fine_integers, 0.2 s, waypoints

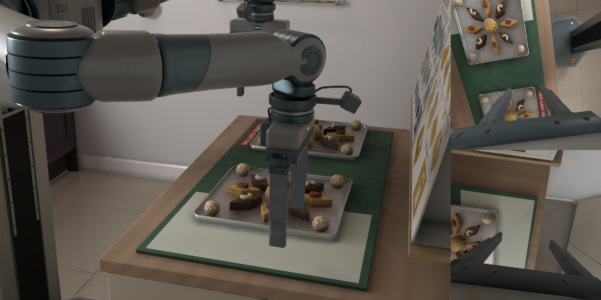R 650 -275 95, 0 0 -100, -1 -100 0, 128. L 474 203 171, 1 -1 -100, -100 1 -1, 76. Base. Camera 816 -1118 518, -29 90 -34, 95 31 0
65031,-27479,9474,-31398,107,-44,12800,47415,20298,17096,-22091,22311,-143,7609,0,0,0

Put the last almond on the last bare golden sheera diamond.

65074,-27554,9405,-31394,109,-38,12800,47305,20501,16919,-22098,22316,24,10166,3,2,4
